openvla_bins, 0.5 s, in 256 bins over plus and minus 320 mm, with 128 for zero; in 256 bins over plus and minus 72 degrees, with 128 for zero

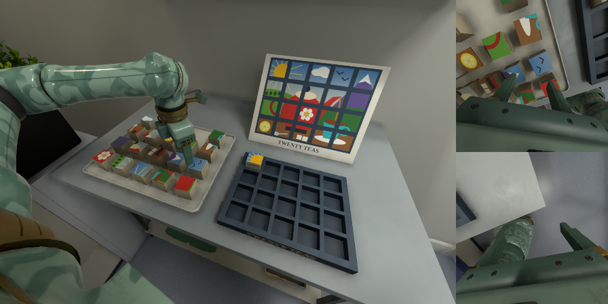R 366 283 241, 0 71 71, 87 36 -35, 110. L -124 1 494, 1 70 71, 54 59 -59, 63. Base. Head 30 45. Camera 450, 0 -71 -71

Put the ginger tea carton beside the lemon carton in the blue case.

128 128 128 128 128 128 255 83 136 128 128 92 92 145 128 128 128 128 128
